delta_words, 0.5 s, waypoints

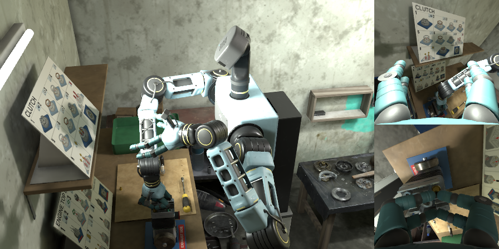R -154 1100 1097, 2 100 9, -98 0 20, 1, tips 19 -9 108, 19 8 108, -19 6 108, -19 -6 108. L -136 665 953, -82 32 47, 41 -23 88, 112, tips 19 66 131, 19 -66 131, -19 -66 131, -19 66 131. Base. Camera 1305, -2 55 83, 100 3 0

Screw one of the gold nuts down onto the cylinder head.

R right 10 down 3 near 4 cw 29 close 1t500505497i500491494m500493495r500506495 L right 0 tipaway 0 B500500500
